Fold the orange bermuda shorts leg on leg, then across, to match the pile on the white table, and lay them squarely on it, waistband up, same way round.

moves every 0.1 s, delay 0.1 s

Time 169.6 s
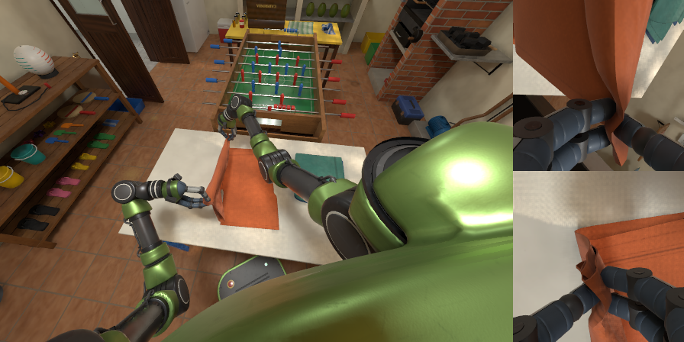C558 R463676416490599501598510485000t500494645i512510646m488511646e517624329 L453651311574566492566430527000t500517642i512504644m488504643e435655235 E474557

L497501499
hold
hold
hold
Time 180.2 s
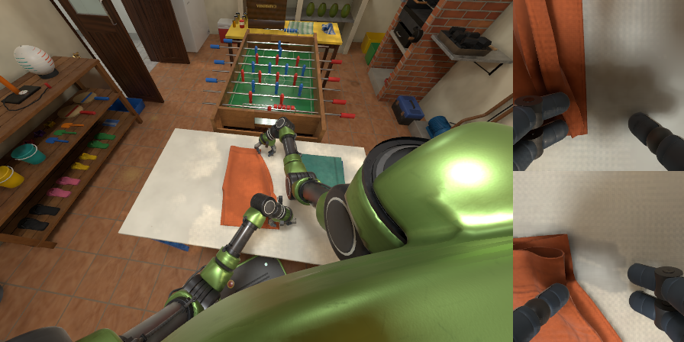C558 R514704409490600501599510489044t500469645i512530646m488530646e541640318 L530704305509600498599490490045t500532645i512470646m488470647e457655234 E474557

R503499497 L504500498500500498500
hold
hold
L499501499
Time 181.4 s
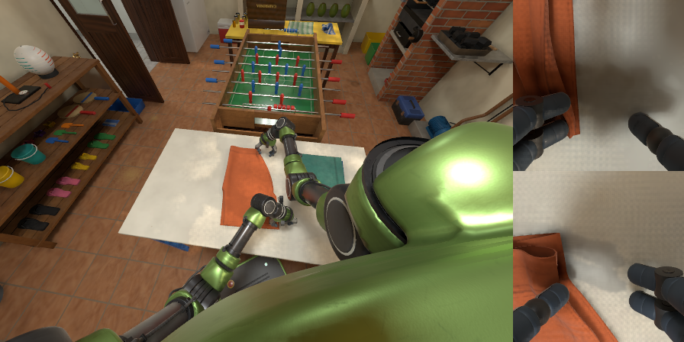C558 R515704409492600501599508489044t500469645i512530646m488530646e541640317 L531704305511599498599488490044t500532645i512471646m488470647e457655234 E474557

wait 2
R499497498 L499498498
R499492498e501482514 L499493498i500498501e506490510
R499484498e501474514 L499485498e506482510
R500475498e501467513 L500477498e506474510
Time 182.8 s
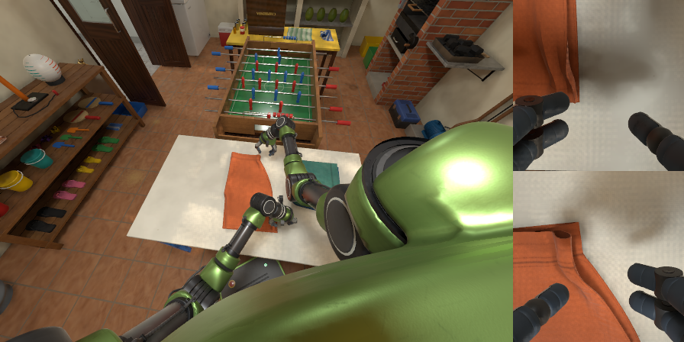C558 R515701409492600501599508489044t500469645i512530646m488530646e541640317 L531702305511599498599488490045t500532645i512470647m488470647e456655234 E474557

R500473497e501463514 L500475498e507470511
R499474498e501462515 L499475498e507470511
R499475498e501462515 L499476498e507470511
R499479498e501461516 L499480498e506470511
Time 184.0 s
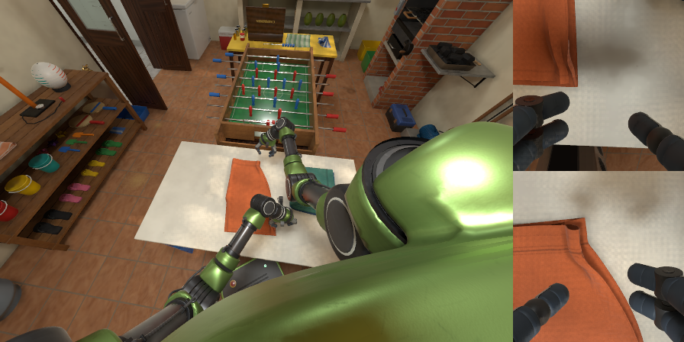C558 R516704408492600501599508489044t500469645i512530646m488530646e541640316 L532704304512599498599488490045t500532645i512470647m488470647e457655233 E474557

B473459493
B470453493
B471454494
B476461495
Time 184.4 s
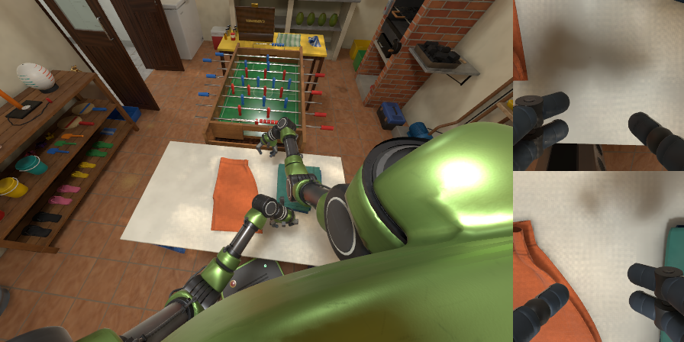C558 R516703408492600501599508489044t500469645i512530646m488530646e538641317 L532704304511599498599489490045t500532645i512470647m488470647e454655234 E474557

B483474494
B492489496
L490500499
hold
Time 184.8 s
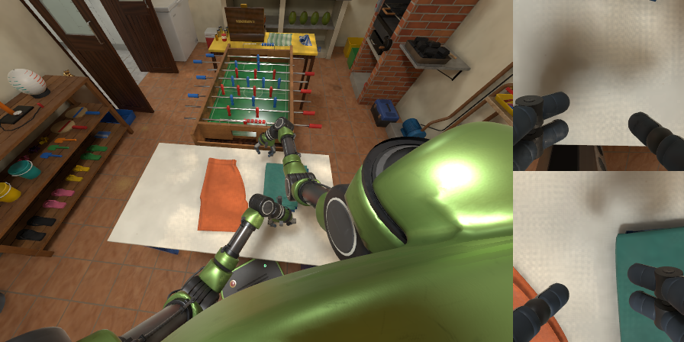C558 R512703409491600501599509489044t500469645i512530646m488530646e536640317 L528704305511599498599489490045t500532645i512470647m488470647e452655233 E474557

hold
hold
hold
hold
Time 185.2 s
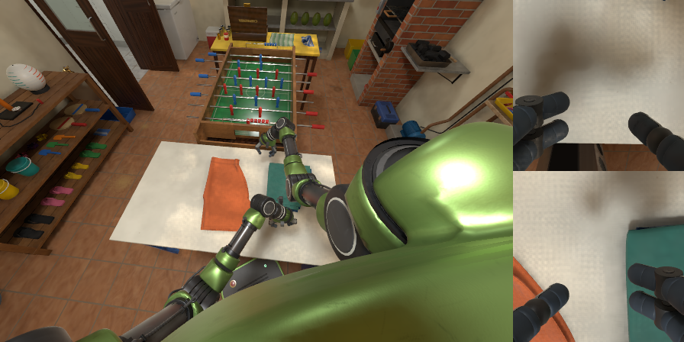C558 R516703408492600501599508489044t500469645i512530646m488530646e542640316 L532703304512599498599488490045t500532645i512470647m488470647e458655233 E474557

hold
hold
hold
hold
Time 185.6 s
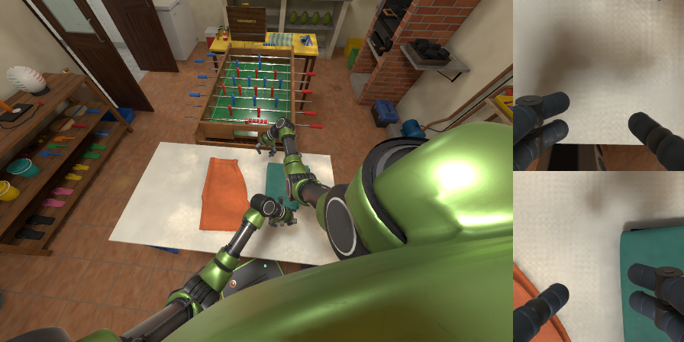C558 R515703408492600500599508489044t500469645i512530646m488530646e540640316 L530704304511599498599488490045t500532645i512470647m488470647e456655233 E474557

hold
hold
R501499497t500495500i500505500m500505500 L496502503500497501500t500504500i500496499m500496500
Rt500490500i500510500m500510500 L491504509499494501500t500510500i500490499m500490500
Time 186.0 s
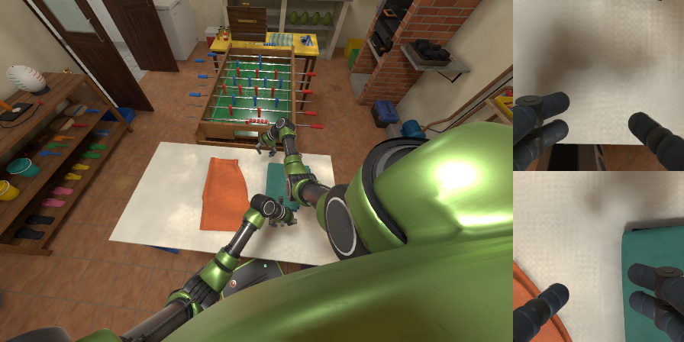C558 R515703408492600501599508489044t500469645i512530646m488531646e541640316 L531704304511599498599489490045t500532645i512470647m488470647e456655233 E474557

L486506515499491501500t500509500
L484507518499490501500
L482508520499489502500i500497500
L480509521499488502500
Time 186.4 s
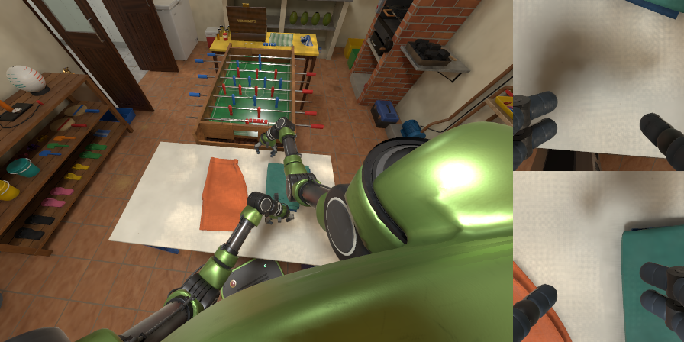C558 R515703408492600501599508489063t500459645i512539646m488540646e541640316 L527705309510599498599490499063t500541645i512461646m488461647e456655234 E474557

R500499497 L479509522499486503500
L477510523499485503500
R497501495501497499500 L474510524499484503500
R494503493501495498500 L472510525499484502500
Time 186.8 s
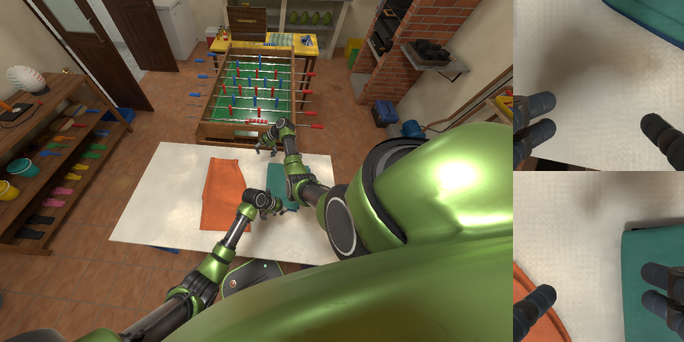C558 R515703408492600501599508489064t500459645i512540646m488540646e540640316 L520708317508600497599493515064t500541645i512460646m488460647e455654237 E474557

R491506490501492498500 L470511526499484502500
R490507489501491497500 L468511526499483502500
R489508487501490497500 L466511526499482502500
R489508486501489497500 L465511526499482502500
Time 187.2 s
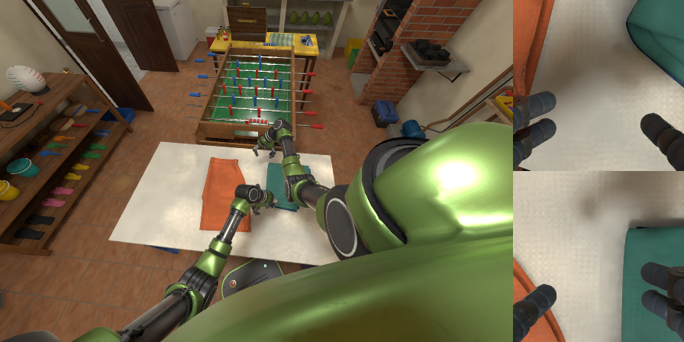C558 R513705406494600501600506498064t500459645i512540646m488540646e540641315 L511712326506600497594495533064t500541645i512460646m488460647e455654239 E474557

R488509485502488497500 L462512526499481503500
R488509485502487497500 L461512525499481503500
R487510484502486497500 L459512524500481502500
R486510484501485497500 L458511523500481502500
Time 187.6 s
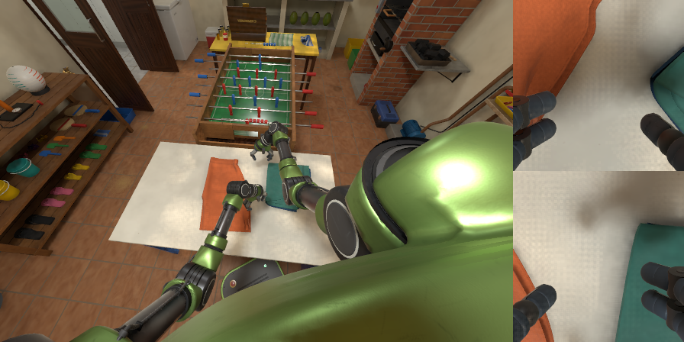C558 R509708402498600502599502511064t500459645i512540646m488540646e538642314 L499716335504600496585499552064t500541645i512460646m488460647e453653243 E474557

R485511482501484497500 L456511522500481502500
R485511481501483497500 L455511522500481502500
R485512480502483497500 L455511520500481502500
R485512480502483497500 L455511519500481502500
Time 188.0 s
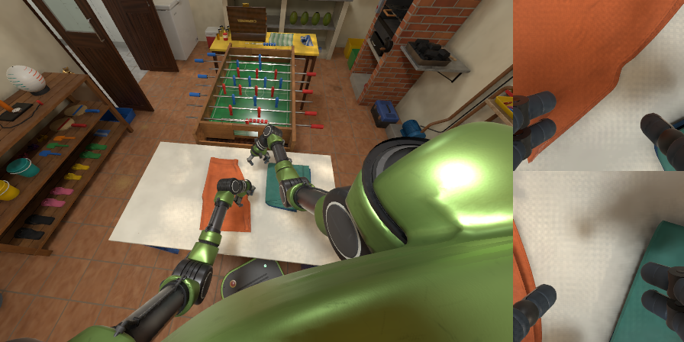C558 R505712397501600504596498529064t500459645i512540646m488540646e535642312 L485719343503600496572500569064t500541645i512460646m488460647e451652246 E474557

R485512479501482497500 L454510517500481502500
R484511478501482497500 L454510516500482502500
R484511477501481498500 L453510514500483502500
R484511477501481498500 L454509513501483501500
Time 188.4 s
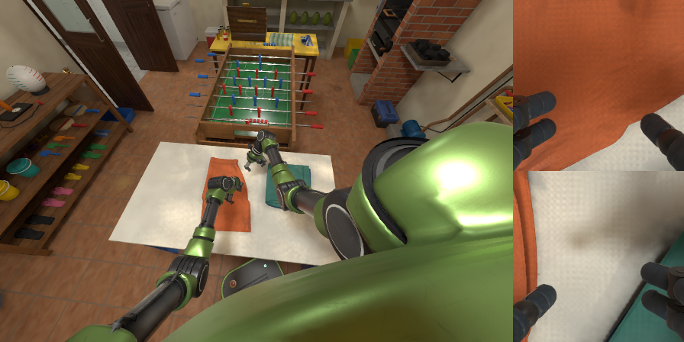C558 R500716391503600505588495547064t500459645i512540646m488540646e533643310 L470723350502600496556502583064t500541645i512460646m488460647e448651249 E474557

R484511476500481498500 L455509511501483501500
R485511476500481498500 L456508508501484501500
R485511475500481499500 L457508507501485501500
R486511475500480499500 L459507506501486501500
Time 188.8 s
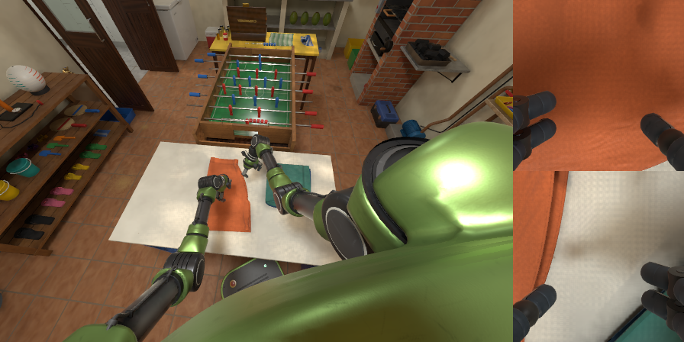C558 R495720384504600507576493565064t500459645i512540646m488540646e530645308 L456726354502600497539502592064t500541645i512460646m488460647e445650252 E474557

R486510475499481499500 L461507505501486501500
R487510475499481499500 L462506504501487502500
R487510475499482499500 L464506503501488501500
R488510475499482500500 L466505502501489501500
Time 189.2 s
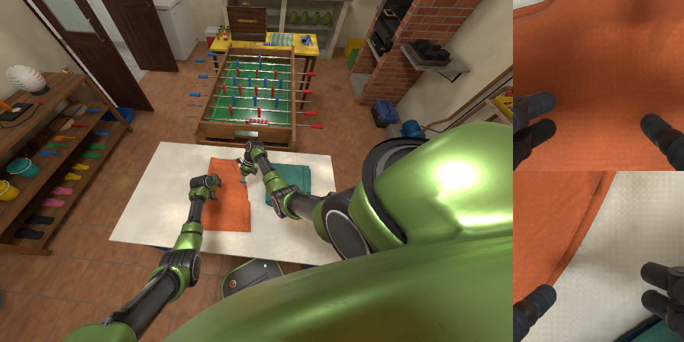C558 R490723377503600507560492580064t500459645i512540646m488540646e528646305 L443728357501600498525502597064t500541645i512460646m488460647e442649253 E474557

R488509475499482500500 L468505501501489501500
R489508475498483500500 L470504500501490501500
R490508475498483500500 L473504499501491501500
R491507476498484500500 L477503499501492501500
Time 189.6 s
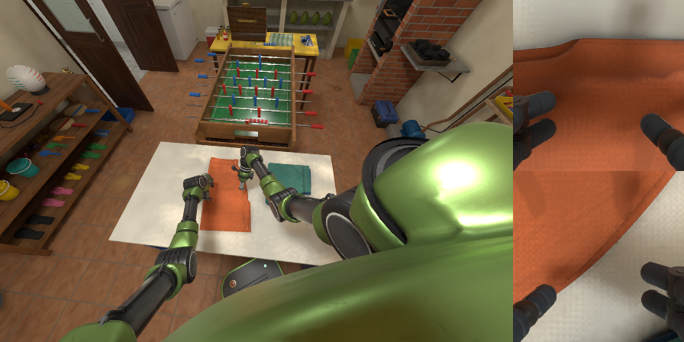C558 R487726369502600506542494590064t500459645i512540646m488540646e526647302 L433729358500600499513501599064t500541645i512460646m488460647e440649255 E474557

R492507477498485500500 L484502498
R492506478498486500500 L491501498
R493506479498487500500
R494505480498488500500
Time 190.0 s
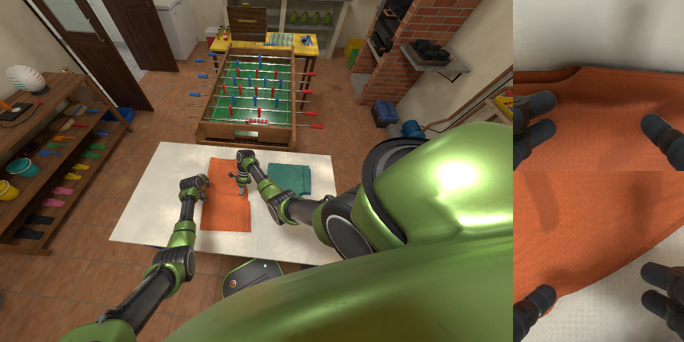C558 R484729363501600504526496596064t500459645i512540646m488540646e525647300 L428730358500600500507500600064t500541645i512460646m488460647e438648256 E474557

R495505482498489500500
R495504483498489500500
R495504483498490501500
R496503485498491501500
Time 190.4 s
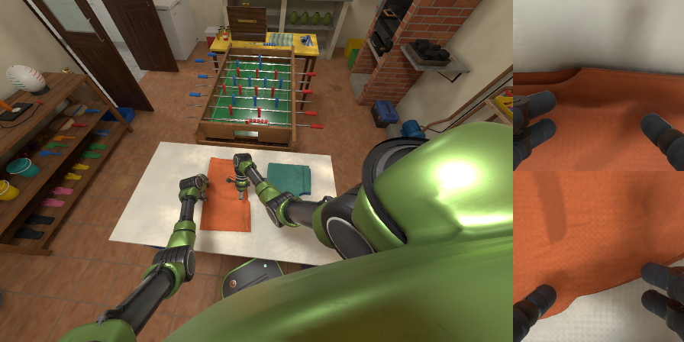C558 R482730357501600502514498599064t500459645i512540646m488540646e524648298 L428730358500600500507500600064t500541645i512460646m488460647e438648256 E474557

R498502489
hold
hold
hold
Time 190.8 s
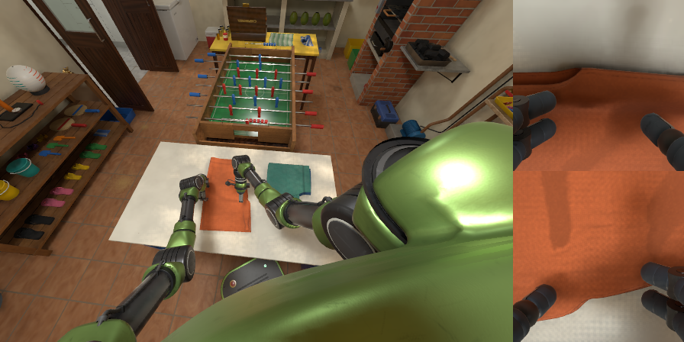C558 R481731354500600500507500600064t500459645i512540646m488540646e524648297 L428730358500600500507500600064t500541645i512460646m488460647e438648256 E474557

R499501498 L501501498
R499503498 L501503498
R498504498 L502505498
R498505498 L503506498
R498505498501500500500 L503507497
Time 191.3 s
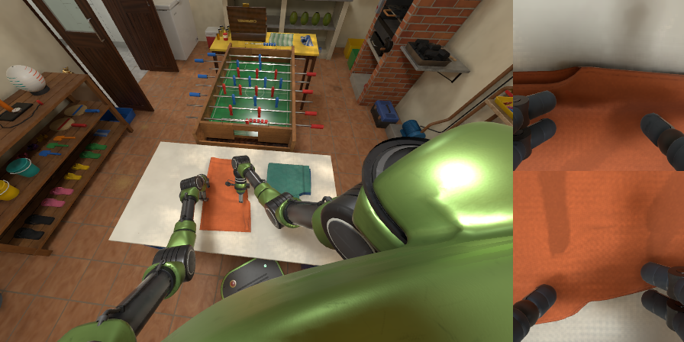C558 R481732354500600500507500600064t500459645i512540646m488540646e523648298 L429731358500600500507500600064t500541645i512460646m488460647e438648256 E474557

R498506498 L503507497
R498506498 L503508497
R499507498 L503508498499500500500
R499506498 L502508498
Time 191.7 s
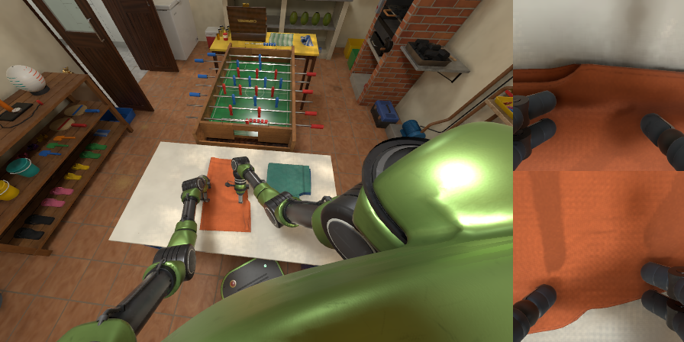C558 R480734354500600501507499600064t500459645i512540646m488540646e523647298 L430734358500600499507501600064t500541645i512460646m488460647e438648257 E474557

R500506498 L501507498
R500506497 L500507497
R500505497 L499506497
R500505497 L499505497
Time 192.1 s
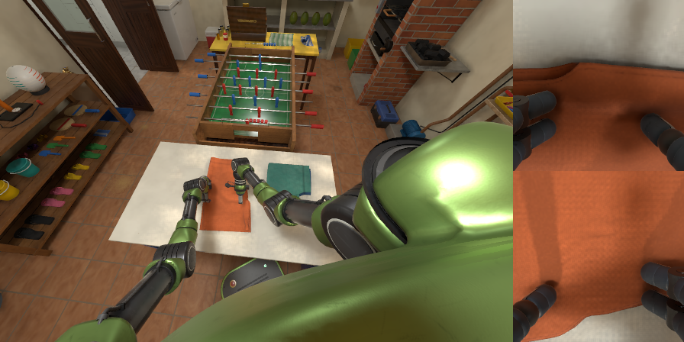C558 R480737354500600501507499600064t500459645i512540646m488540646e522647299 L430736358499600498507502600064t500541645i512460646m488460647e439647258 E474557

R500504498 L499504497
R500504498 L500504497
L500503497
hold
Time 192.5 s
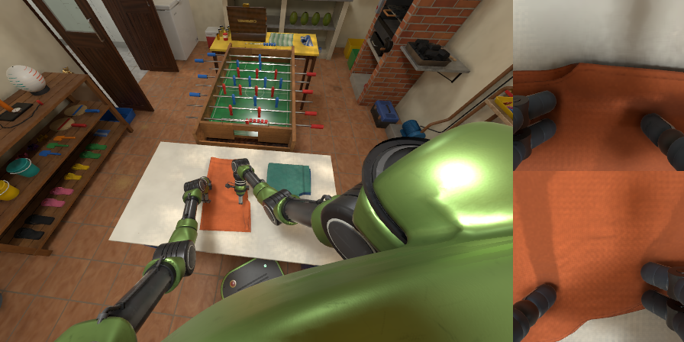C558 R480738355500600501507499600064t500459645i512540646m488540646e521646300 L430738358499600499507501600064t500541645i512460646m488460647e438646259 E474557

L500502497
R500502498t500500501
Ri500500501m500500501
hold
Li500500501
Rt500505500i500495500m500495500 Lt500495500i500505500m500505500
hold
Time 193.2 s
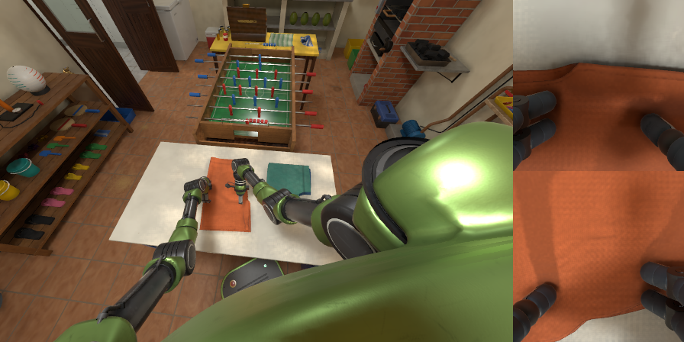C558 R480738355500600501507499600063t500459646i512539647m488540647e521646301 L430738359499600499507501600064t500541645i512460647m488460647e438646260 E474557

Ri500495500m500495500 Lt500495500i500505500
Rt500505500i500495500m500495500 Lt500495500i500505500m500505500
Rt500505500i500495500m500495500 Lt500495500i500505500m500505500
Rt500505500i500495500m500495500 Lt500495500i500505500m500505500
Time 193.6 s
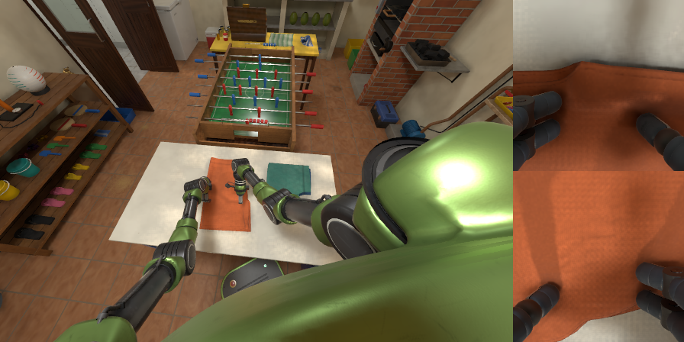C558 R480738355500600501507499600057t500462646i512536647m488535647e521646301 L430738359499600499507501600056t500537645i512465647m488464647e438646260 E474557

Rt500505500i500495500m500495500 Lt500495500i500505500m500505500
Rt500505500i500495500m500494500 Lt500495500i500505500m500505500
Rt500505500i500495500 Lt500495500i500505500m500505500
Rt500505500i500495500m500494500 Lt500495500i500505500m500505500
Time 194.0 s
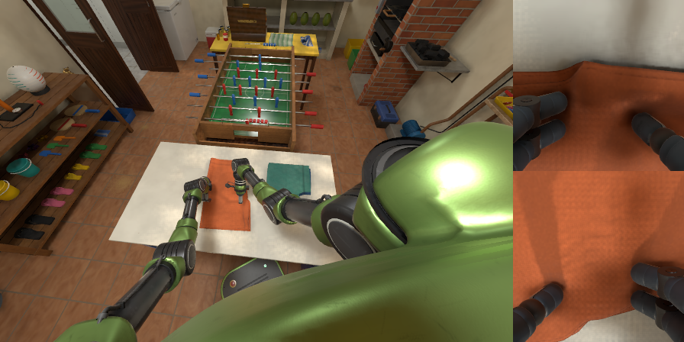C558 R480738355500600501507499600050t500465646i512532647m488531647e521646301 L430738359499600499507501600048t500534646i512469647m488468647e438646260 E474557

Rt500505500i500495500m500494500 Lt500495500i500505500m500505500
Rt500505500i500495500m500494500 Lt500495500i500505500m500505500
Rt500505500i500494500m500494500 Lt500495500i500505500m500505500
Rt500505500i500494500m500494500 Lt500495500i500505500m500505500
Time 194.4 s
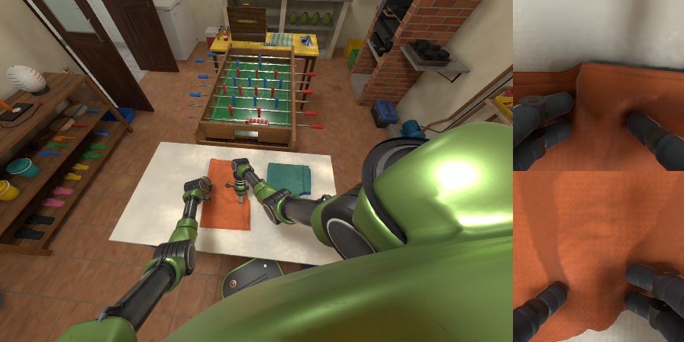C558 R480738355500600501507499600042t500468646i512528647m488526647e521646301 L430738359499600499507501600041t500530646i512473647m488472647e438646260 E474557

Rt500505500i500494500m500494500 Lt500495500i500506500m500505500
Rt500506500i500494500m500494500 Lt500494500i500506500m500506500
Ri500494500m500493500 Lt500494500i500506500m500506500
Rt500506500i500494500m500493500 Lt500494500i500506500m500506500
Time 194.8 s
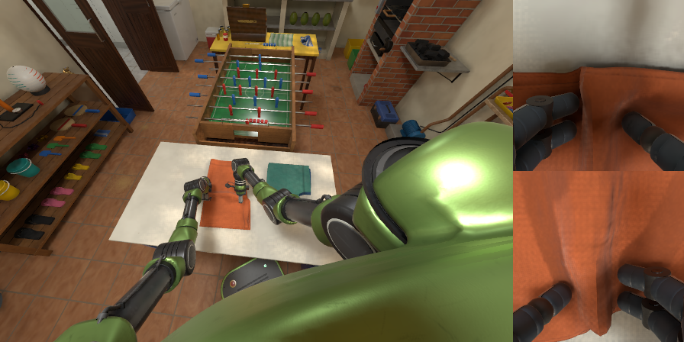C558 R480738355500600501507499600033t500472646i512522647m488521647e521646301 L430738359499600499507501600031t500526646i512478647m488477647e438646260 E474557

Rt500506500i500494500m500493500 Lt500494500i500506500m500506500
Rt500506500i500494500m500493499 Lt500494500i500506500m500506500
Rt500506500i500494500m500493499 Lt500494499i500507499m500506499
Rt500506500i500494500m500493500 Lt500493499i500507499m500506499
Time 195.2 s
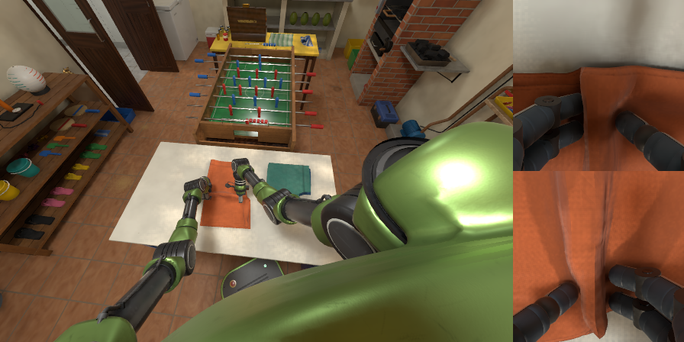C558 R480738355500600501507499600021t500476646i512516647m488514647e521646301 L430738359499600499507501600021t500521646i512483647m488482647e438646260 E474557

Rt500506500i500494500m500494500 Lt500493499i500507499m500506499
Rt500500499i500494500m500494500 Lt500499500i500506500m500505500
Ri500494499m500493499 Li500506500m500505500
Rt500499500i500494500m500493499 Li500506499m500505500
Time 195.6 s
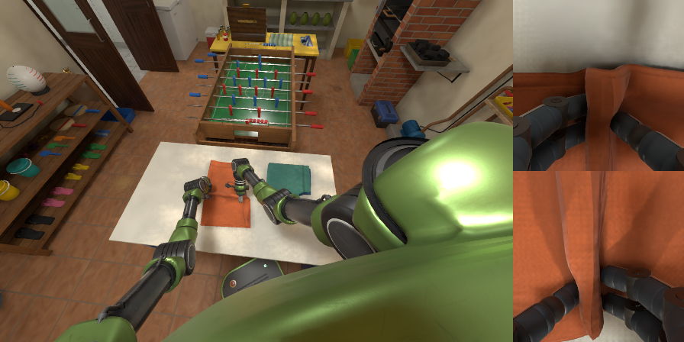C558 R480738355500600501507499600013t500479645i512510647m488508647e521646301 L430738359499600499507501600013t500517646i512488647m488487647e438646260 E474557

Ri500494499m500493499 Lt500501500i500507499m500506500
Rt500499500 Li500507499m500506500
Ri500494499m500495499 Li500507499m500507499
Rm500498499 Li500507499m500507499
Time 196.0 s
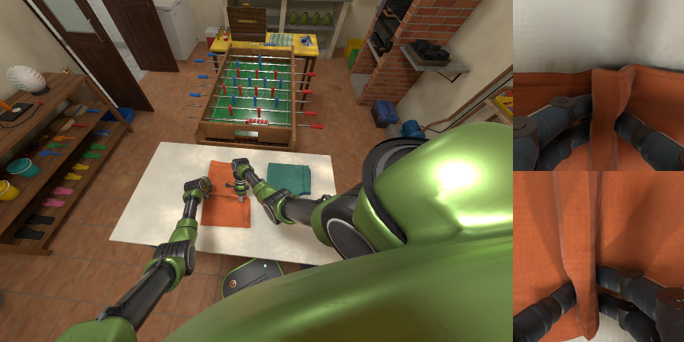C558 R480738355500600501507499600011t500477645i512506647m488504648e521646301 L430738359499600499507501600010t500519646i512492648m488491648e438646260 E474557

Rt500501500i500499499m500497499 Li500507499m500507499
Rt500513496i500491495m500489495 Li500503499m500502499
Rt500525490i500482490m500480489 Lt500486495i500511495m500511495
Rt500531484i500476486m500475484 Lt500474488i500520489m500520489
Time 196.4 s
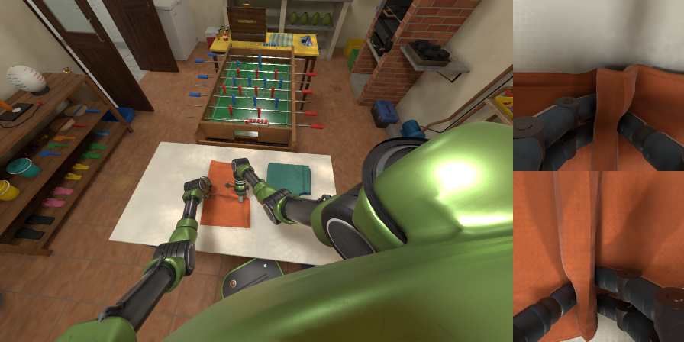C558 R480738355500600501507499600007t500479645i512504646m488502647e521646301 L430738359499600499507501600009t500520646i512495648m488494648e438646260 E474557

Rm500476485 Lt500467482i500526484m500526485
Ri500478487
Rt500528486
hold
hold
Lm500523486
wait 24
R500498497502500499500 L500498497501500499500
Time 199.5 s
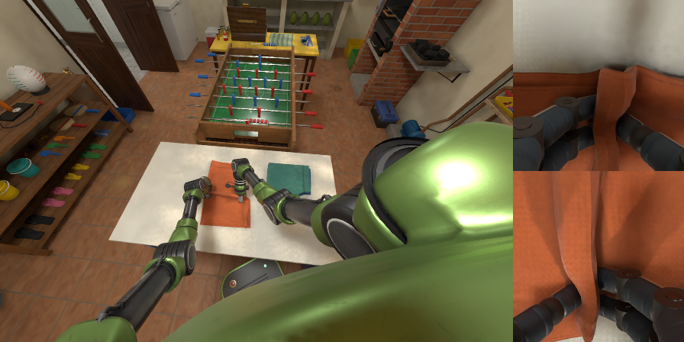C558 R480738355500600501507499600004t500481644i512503646m488502646e521646301 L430738359499600499507501600005t500518645i512495647m488497646e438646260 E474557

R501494497504500499500 L501493497502500499500
R501490497506500499500 L501490498503500499500
R501488497507500499500 L500488498504500499500
R500487498507500499500 L500487498504500500500
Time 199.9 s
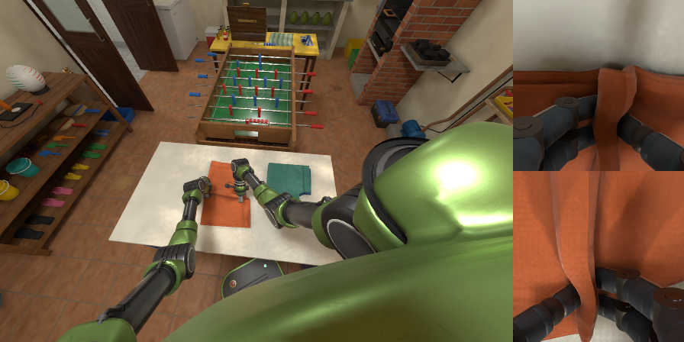C558 R481736355501600505507495600004t500481644i512503645m488502646e523648297 L431736358500600501507499600005t500518645i512495647m488497646e439647257 E474557

R500487498507500499500 L499486498504500500500
R499486499507500499500 L500486499505500499500
R499485499507500499500 L499485500505500499500
R500484500507500499500 L499485500505500499500
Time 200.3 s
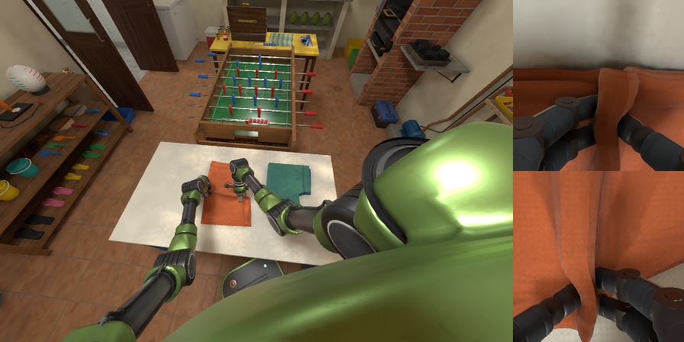C558 R480732355502599513507487599004t500481643i512503646m488502646e525650292 L430731359501600506507494600005t500518645i512496647m488497646e439649254 E474557

R500484499508500499500 L499485500505500499500
R500483500508500499500 L500484500506500499500
R500482499508500499500 L500483500506500499500
R500481501509500498500 L500482501507500499500
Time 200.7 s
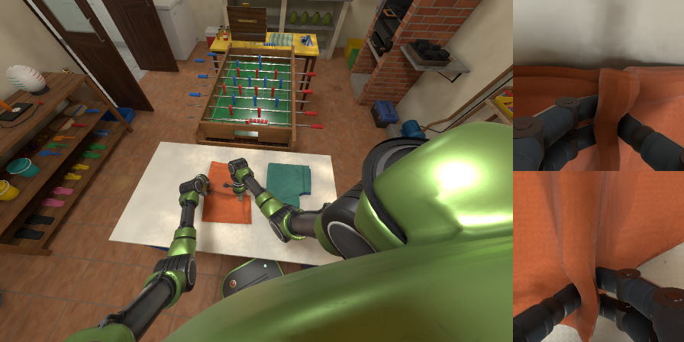C558 R481726356503598521507479597004t500481643i512503646m488502646e527652287 L431726359502599511507488599005t500518645i512496646m488497646e439651250 E474557

R500481500509501498500 L499482502507500499500
R500481501509501498500 L499482502507500499500
R499480501509500499500 L499481502507500499500
R499479501509500499500 L499480502507500499500
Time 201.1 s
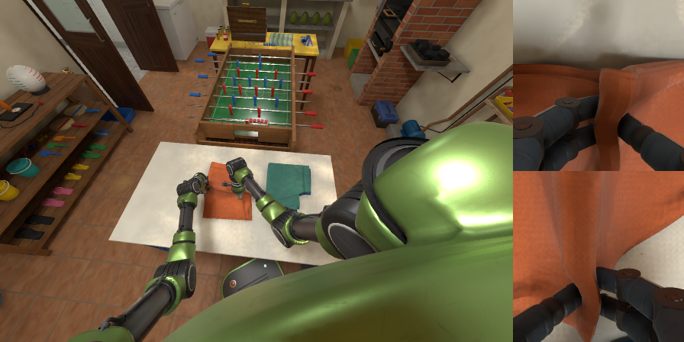C558 R481720357505595531507469595004t500481643i512503646m488502646e529654284 L431720361503598519507481598004t500518645i512496646m488497646e439652246 E474557

R499479502509500499500 L500480502507500499500
R500478502509500499500 L500479503507500499500i500525486
R500479502510500498500 L500479504508500499500
R500478502510501498500 L499479504508500499500
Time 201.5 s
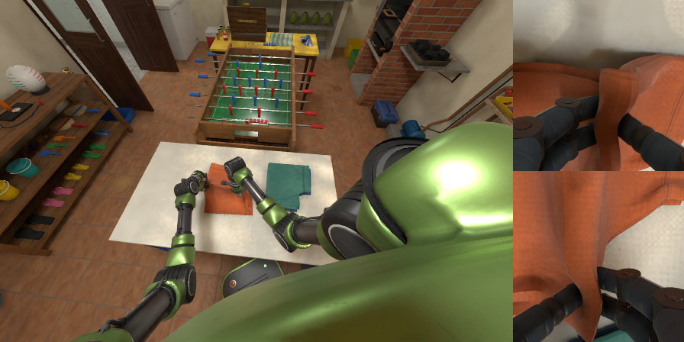C558 R481713358506592540506460591004t500482643i512503646m488502646e530655280 L431714362504596526507474596004t500518645i512496646m488497646e440653243 E474557

R500478503510501498500 L499479503508501499500
R500478503510501499500 L499478504508501499500
R499478503510500499500 L500478504508501499500
R499477503510500499500 L500478505508500498500
